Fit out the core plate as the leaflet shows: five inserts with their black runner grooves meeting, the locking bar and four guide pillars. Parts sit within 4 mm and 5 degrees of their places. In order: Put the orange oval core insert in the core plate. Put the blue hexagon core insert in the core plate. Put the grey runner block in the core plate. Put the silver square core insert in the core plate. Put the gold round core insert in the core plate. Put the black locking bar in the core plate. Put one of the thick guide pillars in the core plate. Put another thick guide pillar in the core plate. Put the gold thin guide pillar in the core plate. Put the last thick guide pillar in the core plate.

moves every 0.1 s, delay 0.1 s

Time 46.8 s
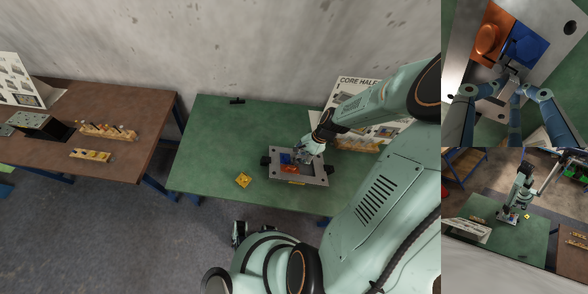C560 R593657329501600499514501599012t500473646i506504645m495504646e570524283

R500494499t500492500i512506500m489506500
R499486499t500482500i522512501m478512500
R497475499t500488500i521511501m479511500
R492467497t500498500i513507501m486507500
R476472490500501500500t500507500
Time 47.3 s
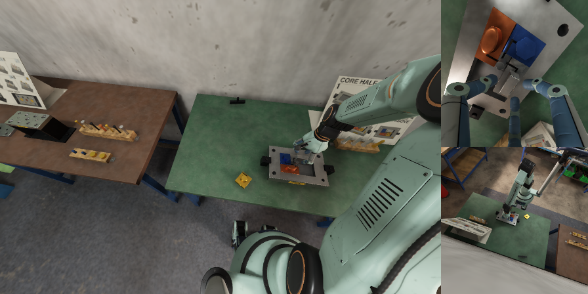C560 R593652328501600499515501599051t500457646i524515646m476515646e568521279

R459484484t500508500i502501500
R449495481500501501500
R446502480500502501500
R445506479
R445507478500501501500
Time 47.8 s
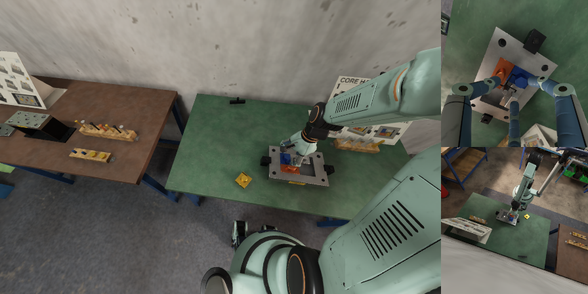C560 R568644319502600500517500598054t500465646i530518646m470517646e555512267

R444507478500502502500
R444506479
R444507479
R446508479500501501500
R451512481
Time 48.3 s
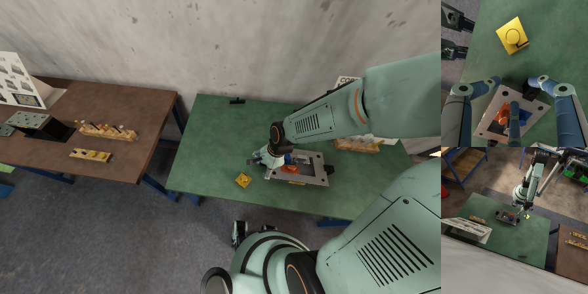C560 R541647309501600500519500598054t500465646i530518646m470517646e548510264

R460515485500501502500
R474517490
R488517496
R496513499
R499506500
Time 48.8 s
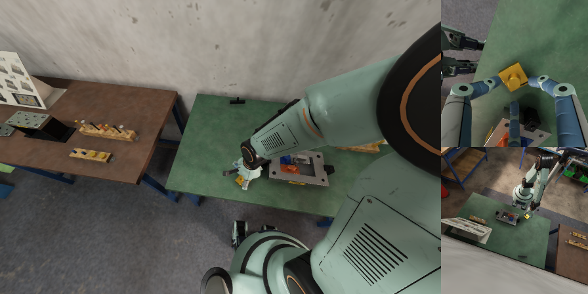C560 R524655302501600501521499598054t500465646i530518646m470517646e540513269

hold
hold
hold
R501503500500501500500t500504500i496497500m504498500
R502505500
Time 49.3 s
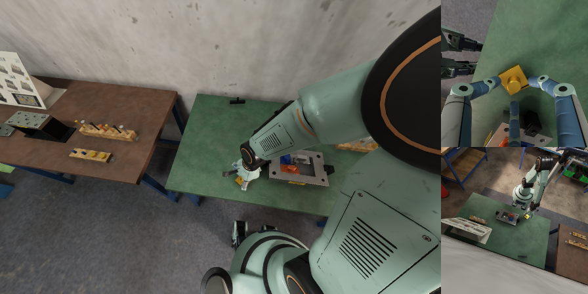C560 R524657302500600501521500598052t500466646i529517646m471517646e540514271

R502508500t500504500i496497500
R502510500t500504500i496498500m504498500
R501509500t500504500i496498500
R500508500t500504500i496498500m504498500
R500506500t500504500i496498500m504498500
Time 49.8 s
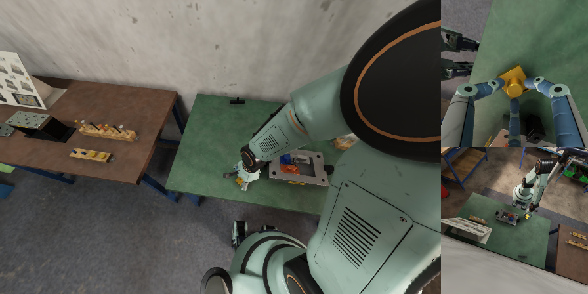C560 R524661302500600500521500598039t500473646i524514646m476514646e539516274

R500504500t500504500i496498500m504498500
Rt500504500i496498500m504498500
Rt500504500i496498500m504498500
Rt500504500i496497500m504498500
Rt500504501i501500500m504497501
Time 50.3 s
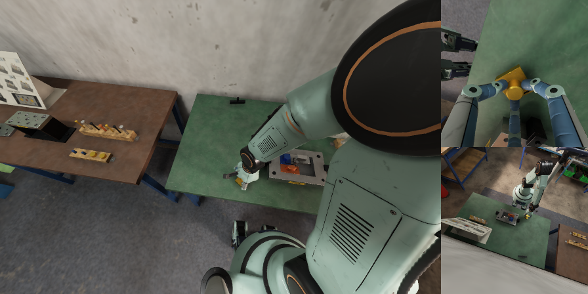C560 R524663302500600501521499598027t500479646i519511647m481511647e538518276

Rt500500499i498499499m501499500
Rt500509495i486492492m512492493
Rt500516491i476486486m521487486
Rt500516492i476486486m522487486
Ri477487487m521488487
hold
Ri478488487m521489487
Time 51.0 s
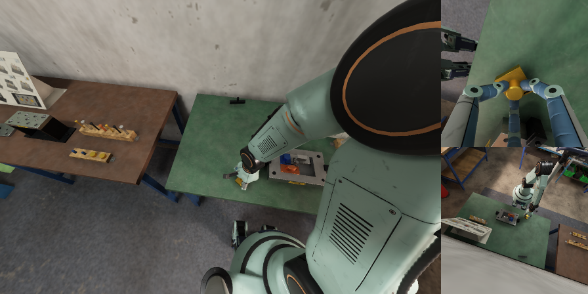C560 R524663302500600501521500598023t500481645i517510646m483510646e538518276

hold
hold
R500499499
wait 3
R500492500
R500483500
R500469500t500518491i475486484m525488484
R504457500500499500500t500517492i476487486m523489486
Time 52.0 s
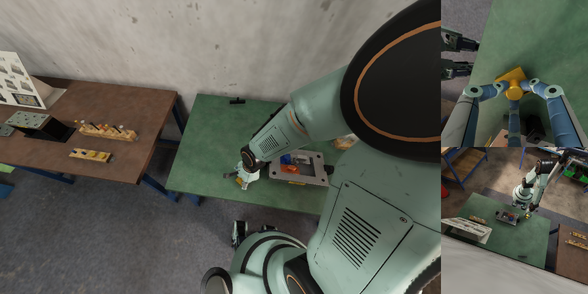C560 R524660302500600500521500598023t500481645i517510646m483509646e539516273

R520458502500495500500t500519490i474486483m526487483
R538467506500491500500t500521488i471484480m529485480
R553479509500488500500t500522488i470483479m530484479
R561488510500487499500
R563494510500486498500
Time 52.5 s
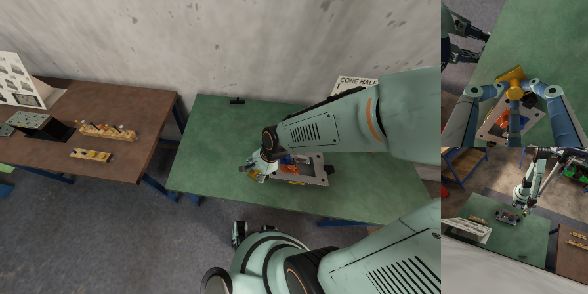C560 R539642304499600501509499600023t500482645i517510646m483510646e549507255

R565495510500485498500
R566496510500485499500
R565496510501485498500
R564497510501485498500
R561499509500486498500
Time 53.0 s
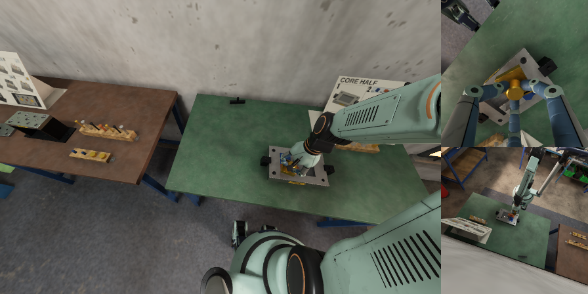C560 R573640309499600501482499598023t500482645i517510646m483510646e556509257

R551509507500489498500
R537519505500492498500
R520523503500495499500
R507520502
R501513500
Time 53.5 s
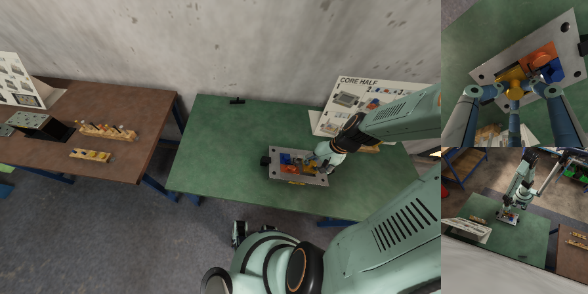C560 R595647312499600501464499593023t500482645i517510646m483510646e567514268

R500505500
R500501500
R500500500
Ri469484479m530485478
hold
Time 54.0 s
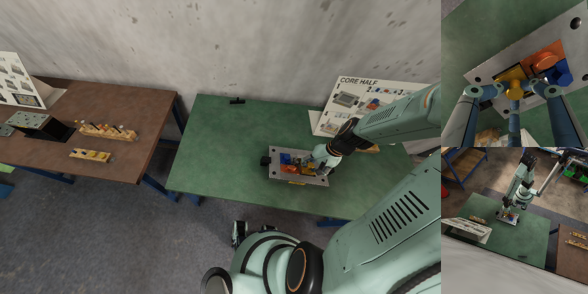C560 R596651312499600501464499593023t500482645i517510646m483510646e569516271

hold
R500499499
R499501499
R499502499499500501500
R500503500
R500503500
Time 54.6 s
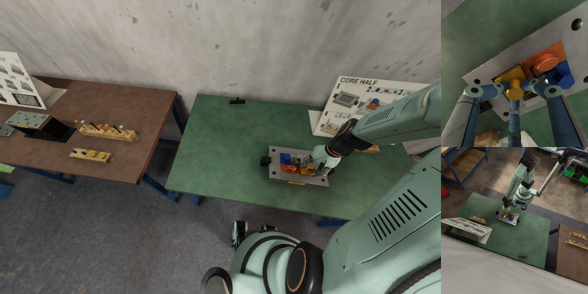C560 R596652312498600500464499593023t500482645i517510646m483510646e570517272

R500504500
R499504499
R498503499
R498503499
R498504499
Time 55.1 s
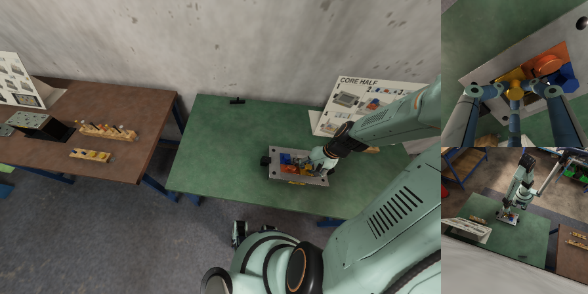C560 R595655312499600500464499593023t500482645i517510646m483510646e570518273

R498504499
R498504499
R498504499
hold
Rt500521489m531485478
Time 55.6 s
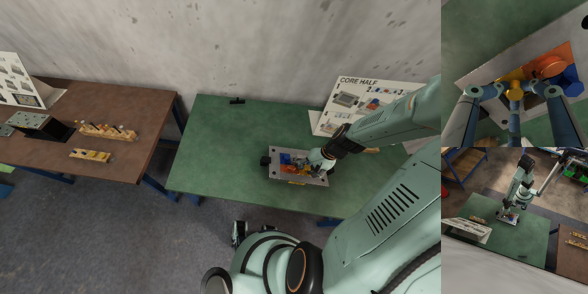C560 R595657312499600500464499593023t500482645i517510646m483510646e571520275

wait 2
R499502499t500515493i478488487m524489486
Rt500504498i493496497m507497497
R499501500t500499500i501500500m499500500
R500499500t500497500i503501500m497501500
R500496500t500495500i505503500m496503500
R500491500t500491501i507504500m494504500
R500484499t500493501i505503500
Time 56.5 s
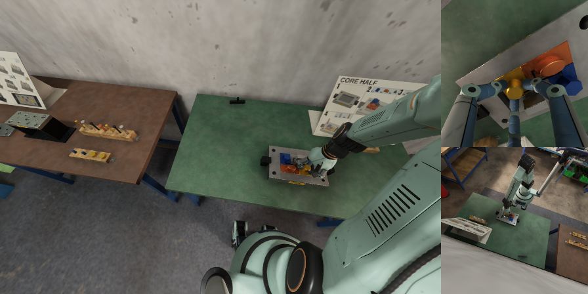C560 R595656312499600500464499593032t500477645i521512646m479512646e571519275

R500478500
R500481500
R500488500
R500494500
hold
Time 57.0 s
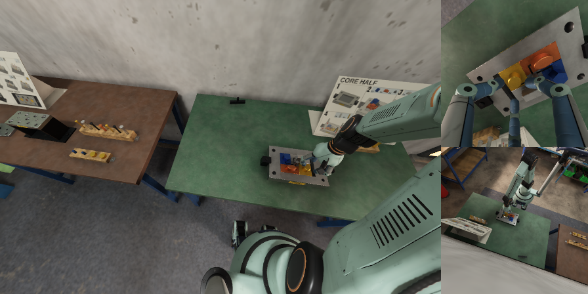C560 R595647312499600500464499593042t500471646i525515646m475515646e568515269

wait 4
R500501500
hold
hold
hold
B500501500
B502506500
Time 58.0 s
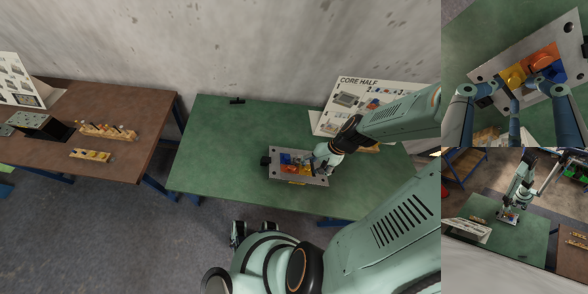C560 R595648312499600500464499593042t500471646i525515646m475515646e568515269

B504513499
B506520498
B508526498
R499500501 B509530498
B509532498
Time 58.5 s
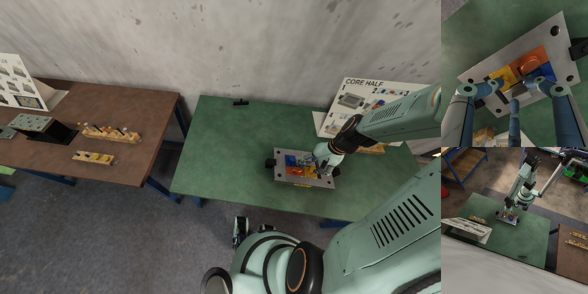C560 R595648312498600500464499593042t500471646i525515646m475515646e567515269

B510534498
B510534498
B509532498
B508528498
B507523498
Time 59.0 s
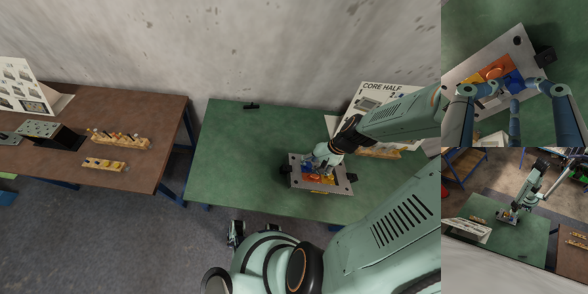C560 R595647312499600500464499593042t500471646i525515646m475515646e567515269

B506518498
B504512499
hold
hold
hold
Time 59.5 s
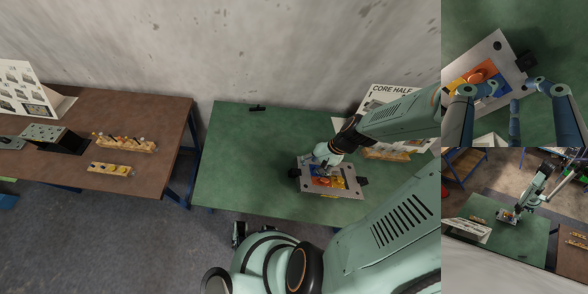C560 R596647312499600500464499593042t500471646i525515646m475515646e568515268

hold
hold
R499494502m500499500
R497488506500501500500t500503499i495497499m505497499
R491486521501503500500t500500501i499500500m501500500
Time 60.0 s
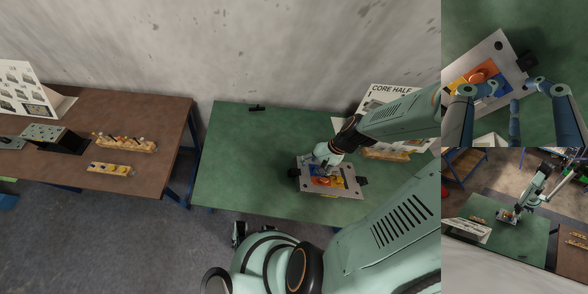C560 R595646313499600500464499593042t500471646i525514646m475514646e566514267

R485489537502506500500
R480496550502508500500t500499501
R477502556503508500500
R475505559503509501500m499500500
R475505559503509501500
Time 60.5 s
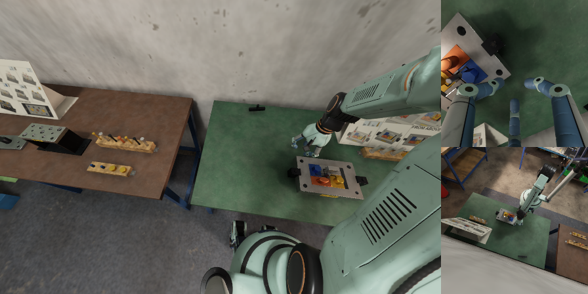C560 R587643333499600503475497597041t500471647i524514646m476514646e564518275

R476505559503509501500
R476505559504509501500
R476505560504509501500
R476505559504509501500
R475505559504509501500
